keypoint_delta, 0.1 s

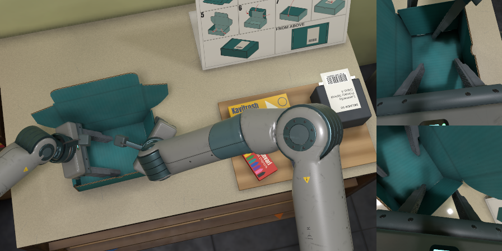R -92 1282 406, -11 86 50, 49 -39 78, 72. L -201 1305 353, 51 85 14, 26 0 -97, 83. Base. Camera 1324, 0 95 32, 100 0 0

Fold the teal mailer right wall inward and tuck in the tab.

R500501501503499504498502497 L500515498495504495493503504 B500500500
